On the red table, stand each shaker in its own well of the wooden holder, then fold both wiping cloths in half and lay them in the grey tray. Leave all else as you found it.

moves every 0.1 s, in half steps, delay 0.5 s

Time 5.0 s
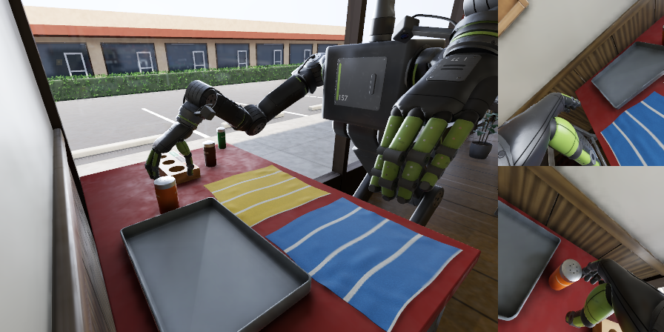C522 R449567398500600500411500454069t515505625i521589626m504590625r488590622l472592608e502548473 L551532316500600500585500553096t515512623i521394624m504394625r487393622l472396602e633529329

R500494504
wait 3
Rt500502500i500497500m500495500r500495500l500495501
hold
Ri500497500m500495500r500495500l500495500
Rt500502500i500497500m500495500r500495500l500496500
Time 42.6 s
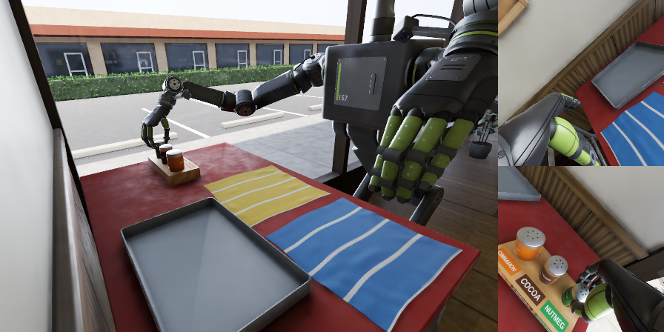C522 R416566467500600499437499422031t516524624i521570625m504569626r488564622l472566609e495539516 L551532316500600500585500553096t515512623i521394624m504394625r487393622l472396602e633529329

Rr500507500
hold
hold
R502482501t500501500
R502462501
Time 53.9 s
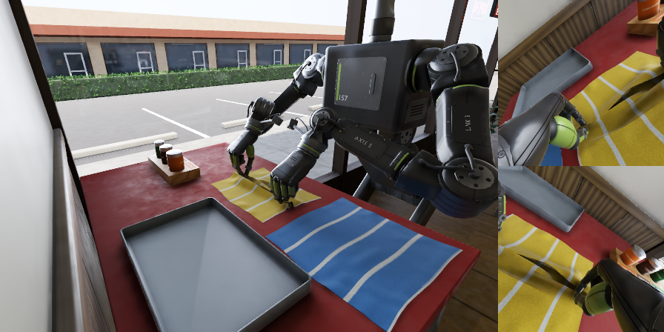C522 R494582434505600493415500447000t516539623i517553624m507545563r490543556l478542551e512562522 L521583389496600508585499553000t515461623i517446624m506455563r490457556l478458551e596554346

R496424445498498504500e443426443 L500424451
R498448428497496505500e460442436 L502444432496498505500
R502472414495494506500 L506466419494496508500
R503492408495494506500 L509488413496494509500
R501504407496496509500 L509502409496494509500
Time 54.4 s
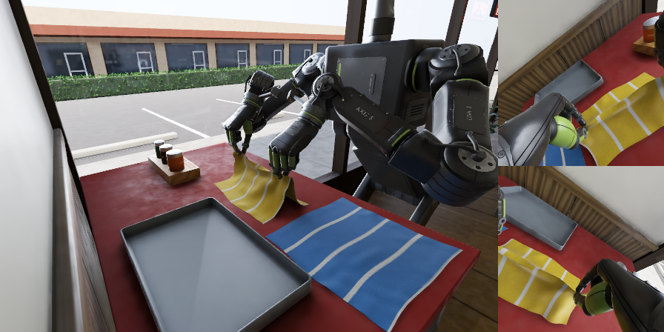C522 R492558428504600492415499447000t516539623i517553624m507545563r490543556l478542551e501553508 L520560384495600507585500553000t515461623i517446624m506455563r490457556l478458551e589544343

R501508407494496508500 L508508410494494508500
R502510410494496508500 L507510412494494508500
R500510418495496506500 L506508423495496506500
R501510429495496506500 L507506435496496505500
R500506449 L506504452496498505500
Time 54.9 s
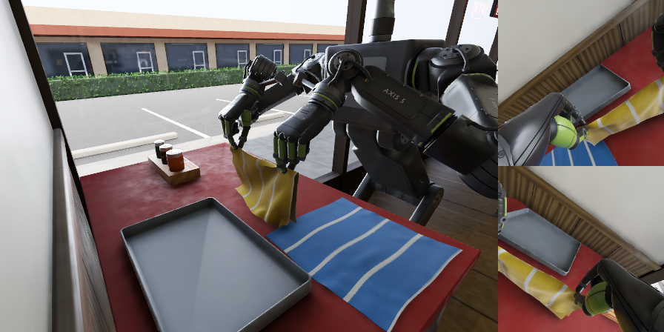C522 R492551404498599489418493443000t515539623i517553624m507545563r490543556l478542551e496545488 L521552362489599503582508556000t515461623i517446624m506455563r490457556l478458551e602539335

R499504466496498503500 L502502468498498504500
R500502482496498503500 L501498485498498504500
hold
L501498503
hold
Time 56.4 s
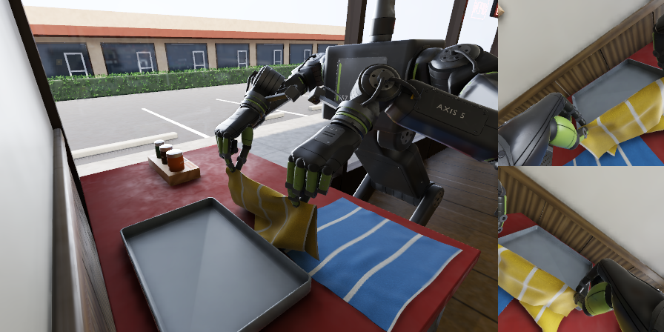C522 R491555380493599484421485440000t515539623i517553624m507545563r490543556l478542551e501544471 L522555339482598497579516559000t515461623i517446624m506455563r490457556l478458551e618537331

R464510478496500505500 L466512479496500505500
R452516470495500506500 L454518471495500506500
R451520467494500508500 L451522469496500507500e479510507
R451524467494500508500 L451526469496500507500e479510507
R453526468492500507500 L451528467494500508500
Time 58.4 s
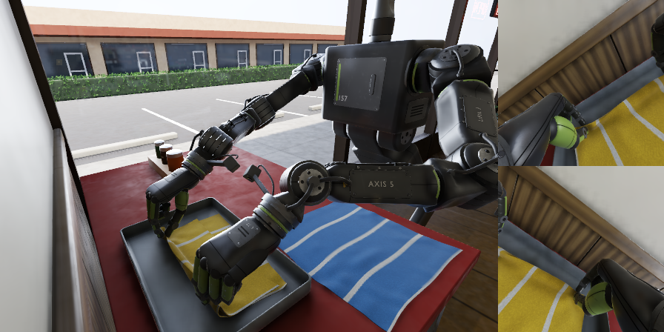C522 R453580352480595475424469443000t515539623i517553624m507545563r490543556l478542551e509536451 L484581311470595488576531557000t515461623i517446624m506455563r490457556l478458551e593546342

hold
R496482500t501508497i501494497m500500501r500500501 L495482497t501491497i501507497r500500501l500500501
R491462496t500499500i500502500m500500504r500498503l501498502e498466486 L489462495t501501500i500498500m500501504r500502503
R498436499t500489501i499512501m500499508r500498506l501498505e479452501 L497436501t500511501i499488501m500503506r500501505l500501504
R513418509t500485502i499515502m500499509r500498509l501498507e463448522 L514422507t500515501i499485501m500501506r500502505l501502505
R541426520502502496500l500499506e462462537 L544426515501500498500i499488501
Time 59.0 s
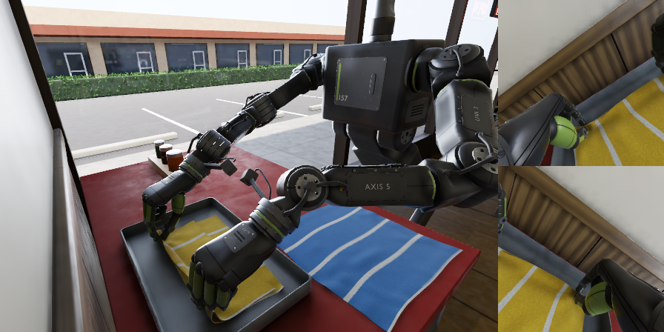C522 R452580352479594474424468443000t515539623i517553624m507545563r490543556l478542551e509536450 L483581311469594488576532557000t515461623i517446624m506455563r490457556l478458551e592546342

R568444524504502493500i499506501m500499503 L568442520503500495500m500500502r500500502
R587466522506500492500m500500502 L586468520504500491500m500500502r500500502l500500502e569484469
R597484521507500490500 L596486518507502490500m500500502r500500502
R599494520507500490500 L599496517507502490500m500500502r500500502l500500502
R597494521507500490500e498502504 L596496518509500491500m500500502r500500502
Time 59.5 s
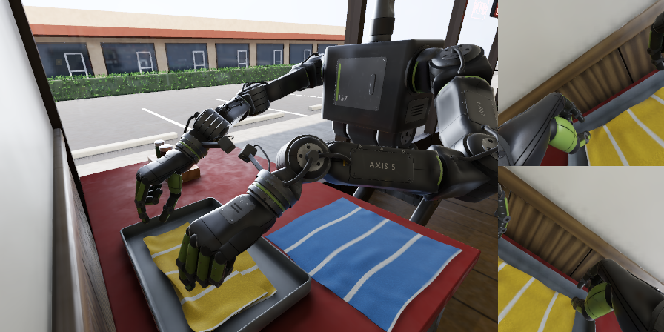C522 R455564353480595475424468443014t515526624i516567625m507544572r490540565l479539558e502525455 L486565312469594488576532557014t515474624i516432625m507457570r490459562l478460556e595540338

R597492521507500490500e502500496 L598494519510500489500m500500502
R597492521507502490500e506504492 L599494517508502488500m500499502l501501501
R599492520507502490500e510504485 L599494517507502490500
R599492520507500490500e511502481 L598496519507502490500
R597492521507500490500e515504478 L598496519507502490500
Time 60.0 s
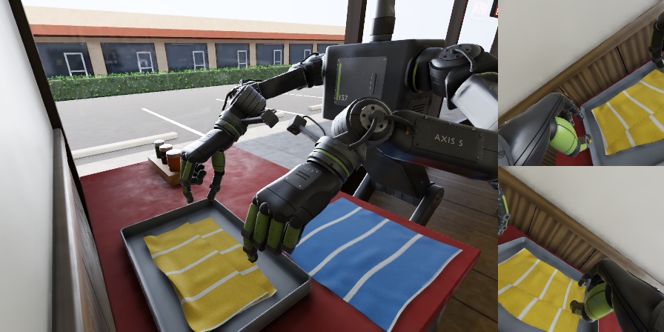C522 R481560358487597480422477442017t515524625i515569626m507544574r490540566l478539559e499525460 L511561316476597493578523558017t515476624i515431625m507457573r490459565l478460559e616537331

R597492521508500488500e520506472 L599494517507500490500
R598494519508502488500e522502468 L599496517510500489500
R598498519508502488500e520490468 L596500518510502489500
R591510518507500490500e514472471 L592512516508502488500
R582524518506500492500e511460474 L583526516507500490500
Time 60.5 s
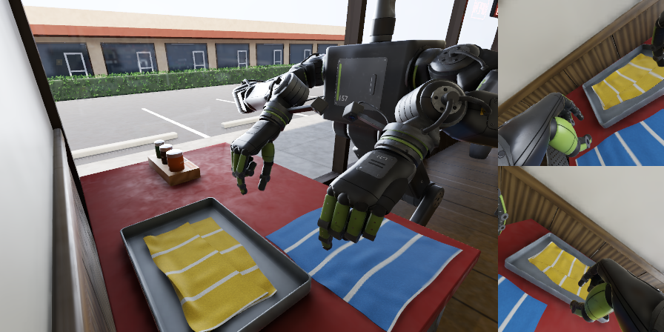C522 R507558364495599486420487442017t515524625i515569626m507544574r490540566l478539559e501526457 L538559321485599499580513558017t515476624i515431625m507456575r490459566l479461560e640528330

R559542516504500493500e509476482 L558542513505500494500
R535550510502500496500e509506491 L536552509
R515546505e509522495 L515546505
R504536502501500498500e509520495 L505534503
R499518502 L501518503
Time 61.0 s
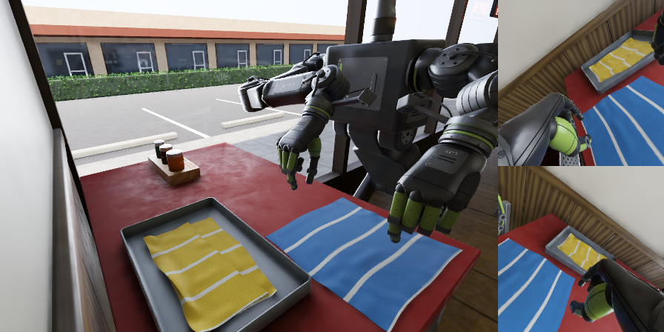C522 R533561369504600493418499442017t515524625i515569626m507544574r490540566l478539559e505522449 L564562326494600506581501558017t515476624i515431625m507456575r490459566l479461560e663507336

hold
hold
R501498503
R501498503
R488496503499500502500
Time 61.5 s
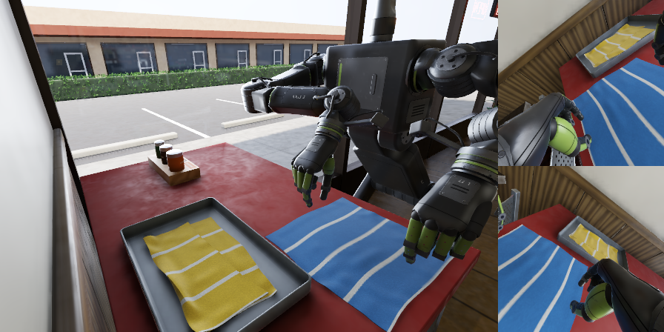C522 R538572370506600494418501442017t515524625i515569626m507544574r490540566l478539559e507524448 L569573327496600507582499558017t515476624i515431625m507456575r490459566l479461560e664504337

R466494501498500504500
R441492502496500505500
R420488503495498506500
R408486502495498506500e469484541
R403488502494498508500e472484540
R403488502494498508500e474486539
R403488504494500508500
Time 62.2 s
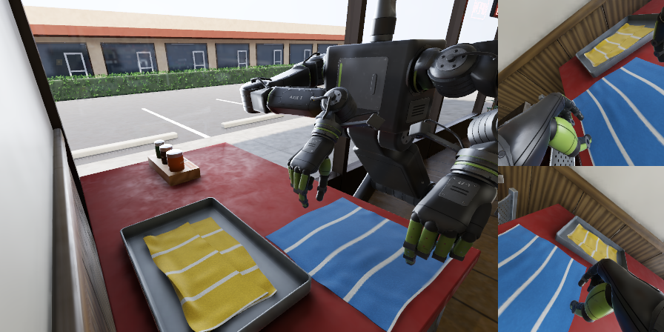C522 R533571370504600493418499442017t515524625i515569626m507544574r490540566l478539559e504524452 L569573327496600507581499558017t515476624i515431625m507456575r490459566l479461560e664504337

R403486504492500507500
R403486502492498507500
R403490502493498510500
R403496502492498512500e490496520
R404506500494500508500e495500515
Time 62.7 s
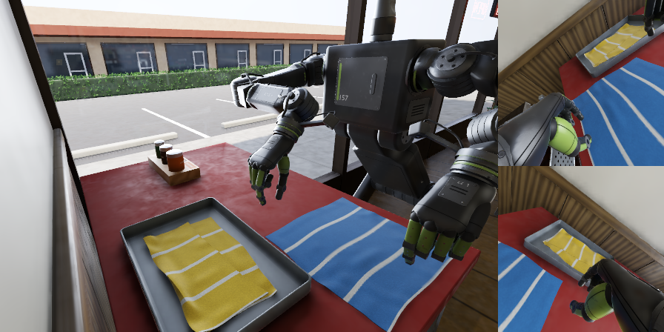C522 R506569370498599488420491441017t515524625i515569626m507544574r490540566l478539559e496520463 L569573327496600507581499558017t515476624i515431625m507456575r490459566l479461560e665504337

R407516499496500505500e499506506
R417524497
R432530498
R448528497 L501498503
R463522498
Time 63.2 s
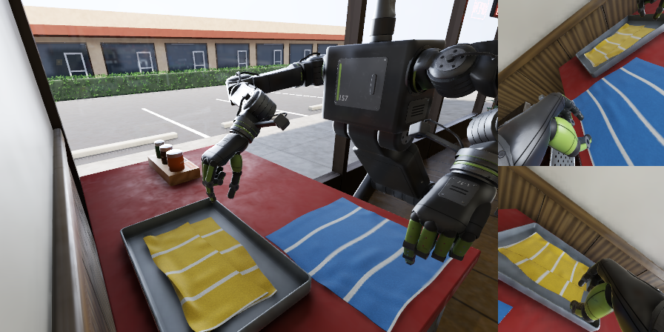C522 R479567369490598482422481441017t515524625i515569626m507544574r490540566l478539559e493520470 L569573327496600507582499558017t515476624i515431625m507456575r490459566l479461560e665504337

R480512499
R493504501
hold
hold
R501500503
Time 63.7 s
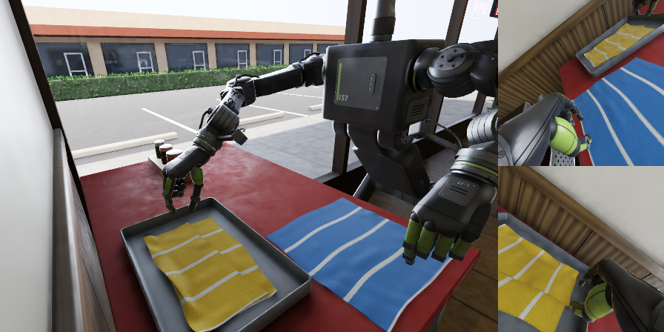C522 R459574368489597481422479441017t515524625i515569626m507544574r490540566l478539559e494523468 L569573327496600507582499558017t515476624i515431625m507456575r490459566l479461560e665504337

R501510503
R500520500
R500524500
R500520500
R500510500
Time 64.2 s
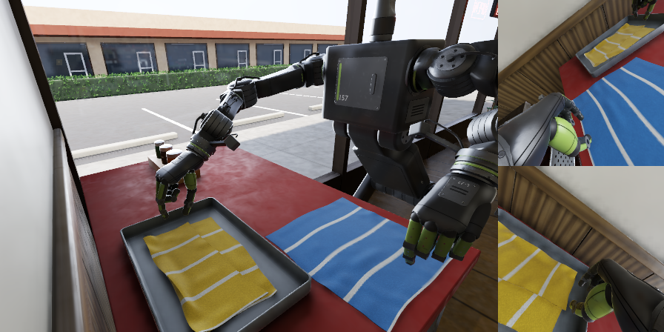C522 R457576367489597480422479441017t515524625i515569626m507544574r490540566l478539559e495524467 L569573327496600507582499558017t515476624i515431625m507456575r490459566l479461560e665504337

R502502501
R501500503
hold
hold
R499502502
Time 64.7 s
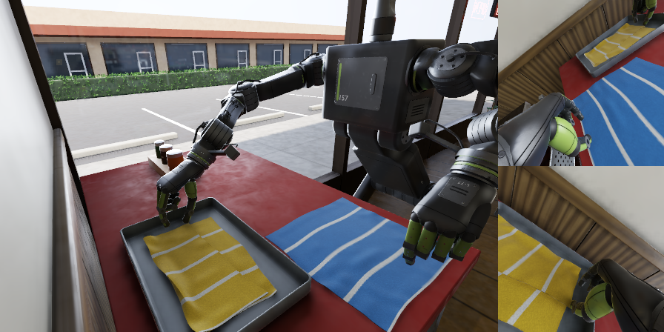C522 R457581367489597480422479441017t515524625i515569626m507544574r490540566l478539559e496527466 L569573327496600507581499558017t515476624i515431625m507456575r490459566l479461560e665504337

hold
Rt500500499
Rt499500499
hold
R503500504t499499500
R505500507
R510500512
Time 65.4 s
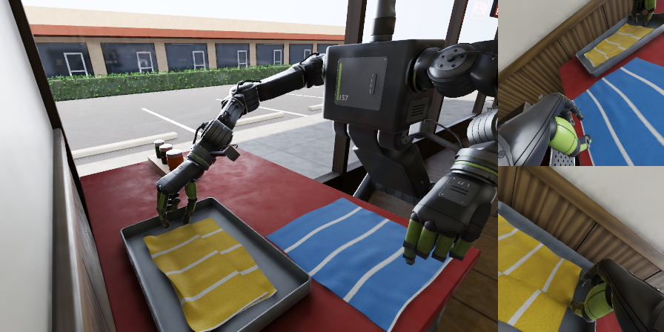C522 R457581366489597480422479441017t515525624i515569626m507544574r490540566l478539559e496527466 L569573327496600507582499558017t515476624i515431625m507456575r490459566l479461560e665504337

R513502511t500498501
R513502511t500497501
R514502512
R513504511t500495501
R507504508
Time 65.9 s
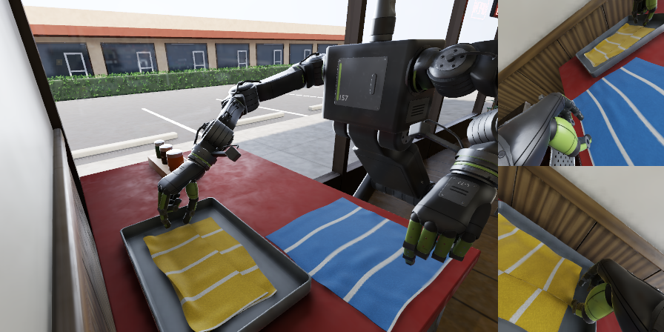C522 R458582367489597480422479441016t515526623i515569626m507544574r490540566l478539559e496527467 L569573327496600507581499558017t515476624i515431625m507456575r490459566l479461560e665504337

Rt499494502
R503504504
Rt499493502
R505504504t499492501
R509504509
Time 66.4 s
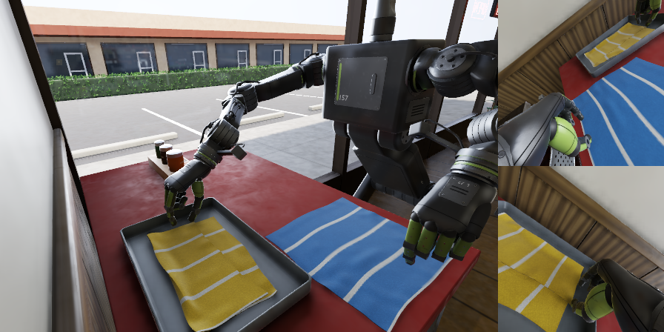C522 R461582369488597480422479441015t515527624i515569626m507544574r490540566l478539559e495528470 L569573327496600507582499558017t515476624i515431625m507456575r490459566l479461560e665504337

R514504513t499491501
R517504515
R519506516t499492500
R519506516
R515506514t499492500
R511504510
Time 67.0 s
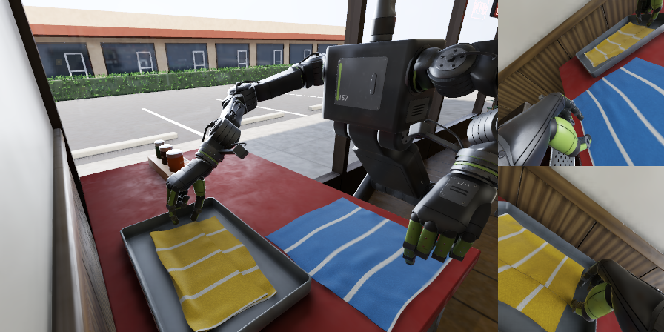C522 R462581370489597480422479441016t515526625i515569626m507544574r490540566l478539559e494528471 L569573327496600507581499558017t515476624i515431625m507456575r490459566l479461560e665504337

hold
hold
hold
R496494498
R495488493503502499500
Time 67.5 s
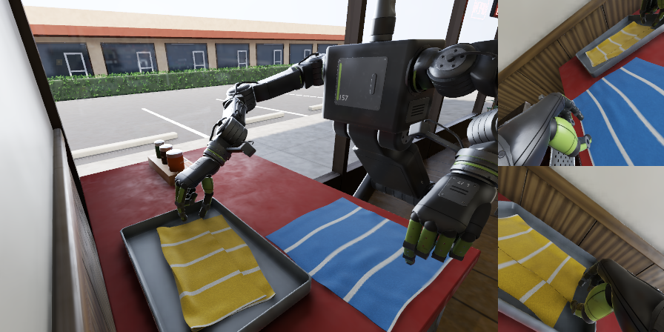C522 R466581373488597480422479441018t515524624i515569626m507544574r490540566l478539559e493529474 L569573327496600507582499558017t515476624i515431625m507456575r490459566l479461560e665504337

R494494490t499496501
R495506493t500504500
R498508499t501506500
Rt501507500
Rt501506500
hold
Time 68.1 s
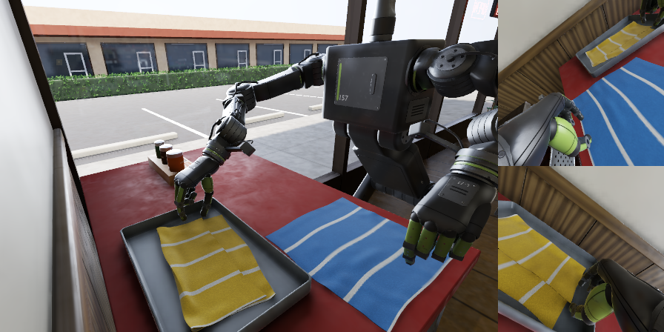C522 R465580372489598482421480442024t514518625i515569626m507544574r490540566l478539559e494528472 L569573327496600507581499558017t515476624i515431625m507456575r490459566l479461560e665504337

hold
Rt500502499
Rt500501499
R501500503
hold
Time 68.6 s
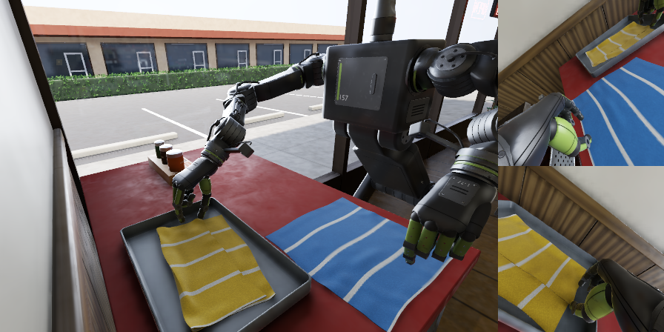C522 R465581371489598482421480442017t515525625i515569626m507544574r490540566l478539559e494528472 L569573327496600507582499558017t515476624i515431625m507456575r490459566l479461560e664504337

R501500503t500499501
Rt499498501
hold
Rt499497500
hold
Rt499496500
hold
R503500504t499496501
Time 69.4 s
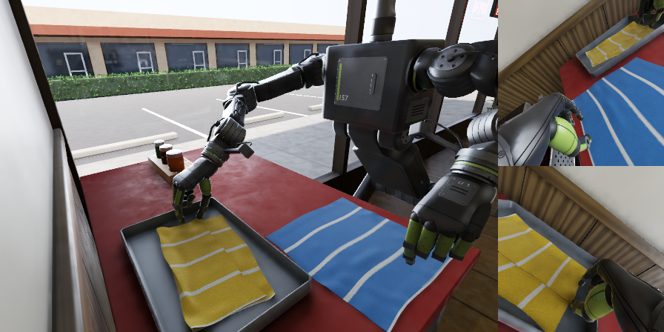C522 R465582371489598482421480442015t515526624i515569626m507544574r490540566l478539559e494529472 L569573327496600507581499558017t515476624i515431625m507456575r490459566l479461560e665504337

R507502508t499496501
R512502512t499496501
R514502513t499495501
R512504512
R513504511t499494501
R514504512
R514506512t499493501
R510506512
hold
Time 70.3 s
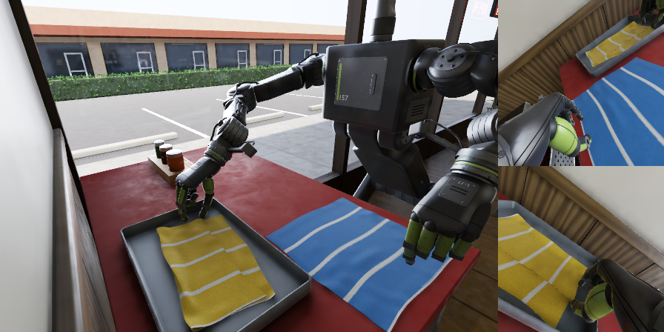C522 R467582373489598481421480442016t515526624i515569626m507544574r490540566l478539559e494529474 L569573327496600507582499558017t515476624i515431625m507456575r490459566l479461560e665504337

Rt499492501
hold
hold
R499490502500498500500t499491501
R495476497
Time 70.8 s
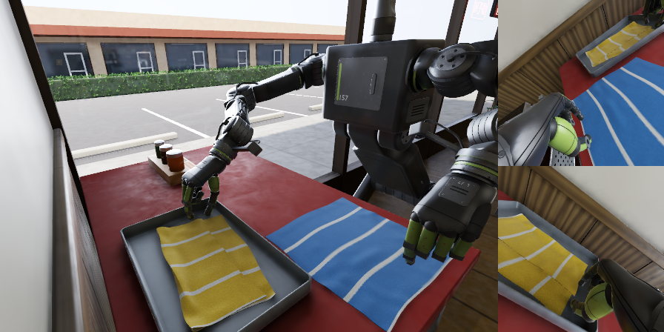C522 R469582375489598481421480442015t515526624i515569626m507544574r490540566l478539559e493530476 L569573327496600507581499558017t515476624i515431625m507456575r490459566l479461560e665504337

R486476487497500501500t500497501
R483490480497500501500t501504500
R488510488t501506499
R495518496
R499514502
Rt500501500
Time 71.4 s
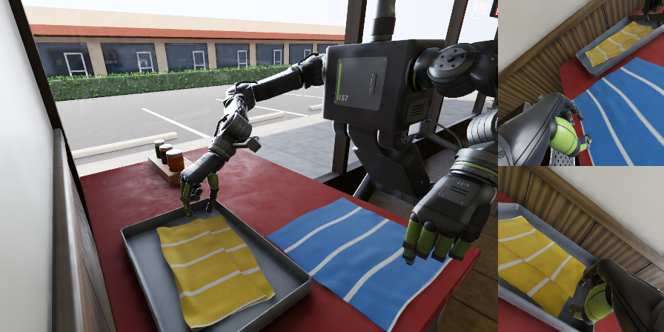C522 R468579373489598481422480441024t514518625i515569626m507544574r490540566l478539559e493528475 L569573327496600507582499558017t515476624i515431625m507456575r490459566l479461560e665504337

hold
hold
hold
Rt499500500
R501502503
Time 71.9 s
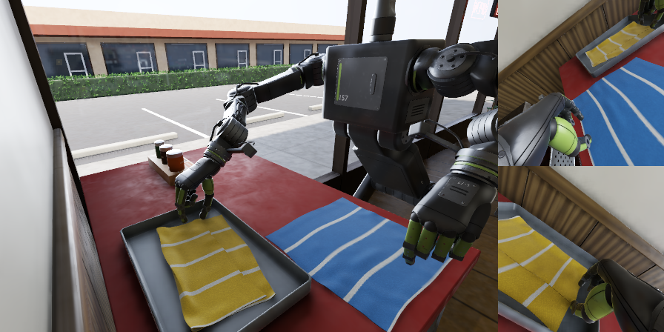C522 R466581371489597480422479441017t515524624i515569626m507544574r490540566l478539559e494530473 L569573327496600507582499558017t515476624i515431625m507456575r490459566l479461560e665504337

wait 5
R502500505t499499501
R507502508
R512502512
R515502514t499496501
R516502512t499494501
R516504512t499493500
R511504510
Rt499492501
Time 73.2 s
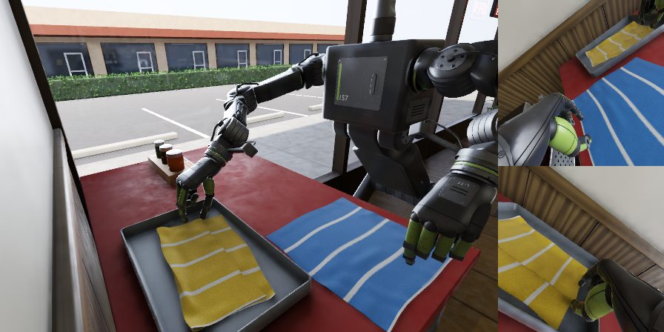C522 R467582372489597480422479441014t515528624i515569626m507544574r490540566l478539559e494530474 L569573327496600507581499558017t515476624i515431625m507456575r490459566l479461560e664504337

Rt499492501
hold
R503504504t499492501
R501496503t499492501
R496484503t499491501
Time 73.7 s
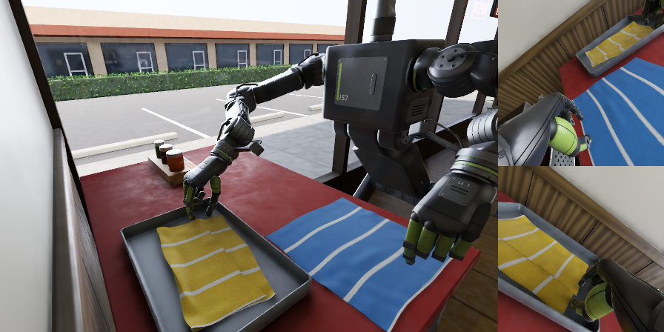C522 R470582374489597480422479441015t515527624i515569626m507544574r490540566l478539559e493531476 L569573327496600507581499558017t515476624i515431625m507456575r490459566l479461560e665504337

R490476497
R483474489t501502500
R479484488502500501500t501505500
R479500488t501506500
R487512491
R495518497
R499514502
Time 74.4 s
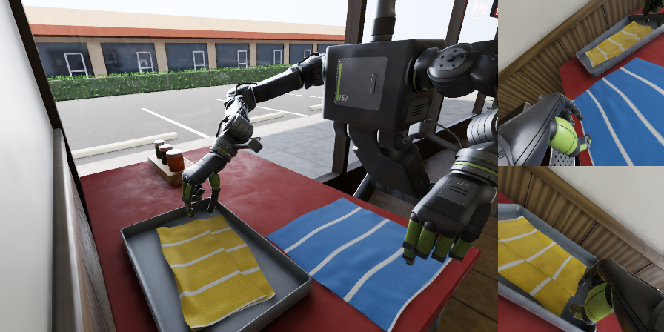C522 R469579374489597480422479441024t514518625i515569626m507544574r490540566l478539559e493529475 L569573327496600507582499558017t515476624i515431625m507456575r490459566l479461560e665504337

hold
hold
hold
hold
R501500503
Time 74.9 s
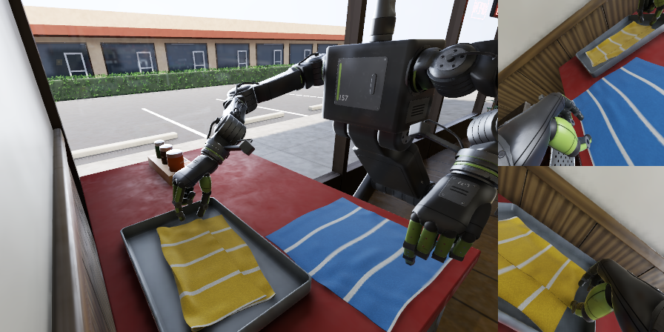C522 R465581371489598482422480441017t515524625i515569626m507544574r490540566l478539559e495530472 L569573327496600507582499558017t515476624i515431625m507456575r490459566l479461560e665504337

Rt500499499
R499502502
hold
R501500503t499499500
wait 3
R505500507t499498501
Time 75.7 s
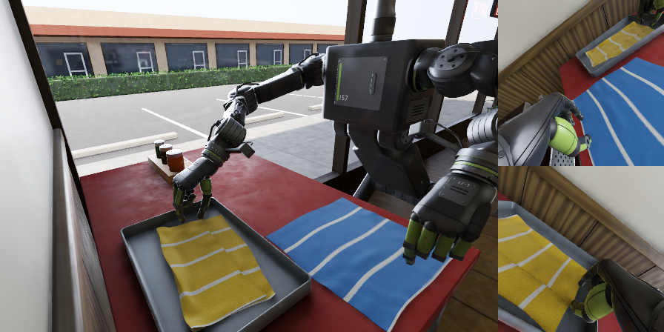C522 R465581371489598481422480441017t515525624i515569626m507544574r490540566l478539559e495530472 L569573327496600507581499558017t515476624i515431625m507456575r490459566l479461560e665504337

R511500510
R512502512
R512504512
R512504512t500496501
R514504512t500495501
R514504512
R512504512t500493502
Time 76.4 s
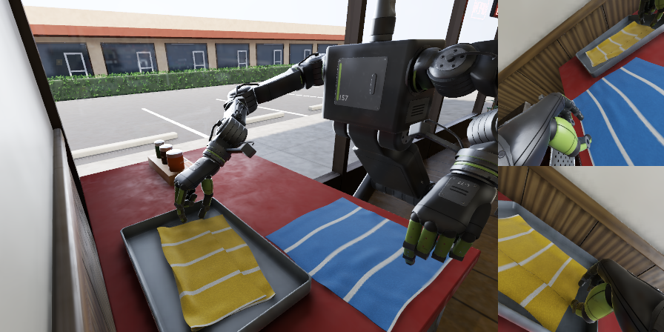C522 R466581372489598481422480441016t515526624i515569626m507544574r490540566l478539559e494531473 L569573327496600507582499558017t515476624i515431625m507456575r490459566l479461560e665504337

hold
R504504506t499493501
R503506504500500500500t499492501
hold
R500502504t499492501
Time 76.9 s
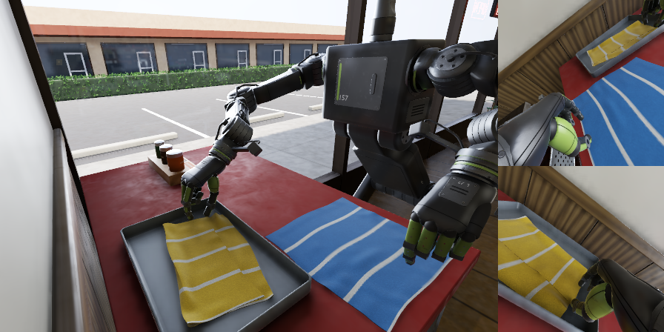C522 R470581374488598481422479441014t515527624i515569626m507544574r490540566l478539559e494532476 L569573327496600507581499558017t515476624i515431625m507456575r490459566l479461560e665504337

R501488503
R499468502
R502436501t500498500
R510414503t500504499e488458501
R539424501501500498500t501505499e493460492
R571446497503500495500e500474482
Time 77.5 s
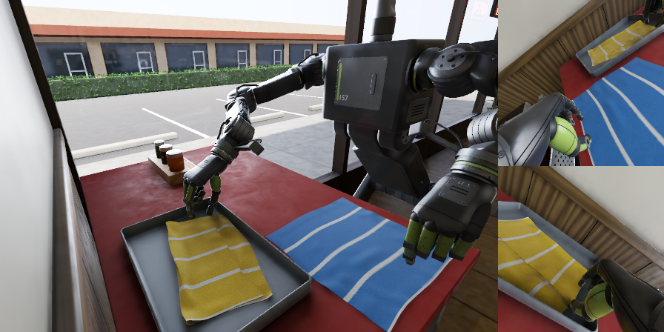C522 R470581375489598481422480441018t515524625i515569626m507544574r490540566l478539559e493531476 L569573327496600507581499558017t515476624i515431625m507456575r490459566l479461560e664504337

R590468493504502493500e506486474
R597484494506502492500t500501500
R597490494506500492500
R599490493506500492500
R601490494506502492500 L499498502
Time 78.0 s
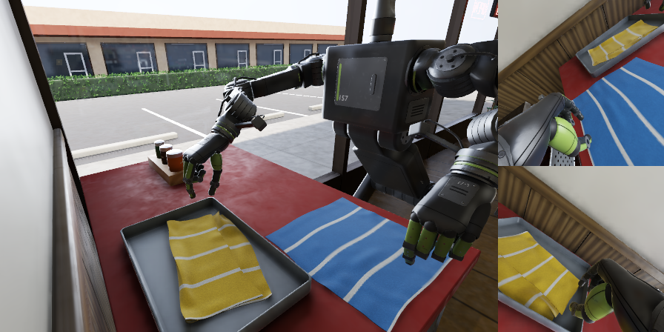C522 R476565375489598482422481441019t515523625i515569626m507544574r490540566l478539559e492523475 L569573327496600507582500558017t515476624i515431625m507456575r490459566l479461560e665504337

R598490495505502494500e523492449
R598492495504502493500
R598494495506500492500 L501496503500500500500
R595506493507500490500e534500448 L501496503
R588522494506502492500e532490453
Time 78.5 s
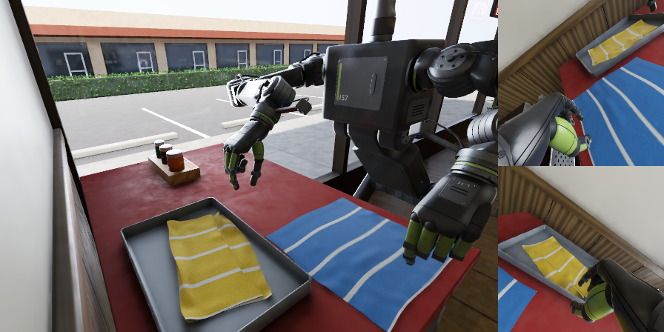C522 R503561372496599487420489441018t515524625i515569626m507544574r490540566l478539559e496523464 L569573327496600507581499558017t515476624i515431625m507456575r490459566l479461560e664504337

R562540497503502495500e525500468
R536550500e517518484
R517546502501500498500
R507534504
R501518503
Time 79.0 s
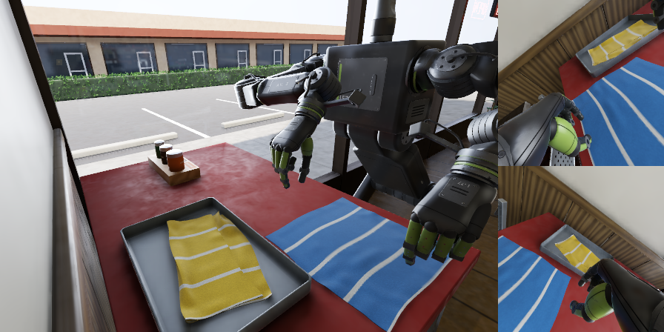C522 R530561371504600492419498442018t515524625i515569626m507544574r490540566l478539559e504521451 L569573326496600507581499558017t515476624i515431625m507456575r490459566l479461560e664505337

hold
hold
hold
R502508505t500489500i500511500 L500508504t500513500i500487500
R504524506t500477500i500523500 L498526508t500525500i500476500
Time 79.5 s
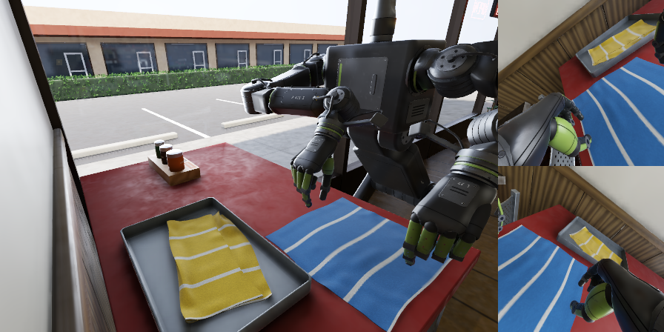C522 R537573370506600493418501442018t515524625i515569626m507544574r490540566l478539559e507526449 L569573327496600507581499558017t515476624i515431625m507456575r490459566l479461560e664505337

R505536507500498500500t500478500i500522500 L497540512503500499500t500522500
R505542507 L496546513
R504540506 L497540510
R505532504 L500534509
R503522504 L500524504
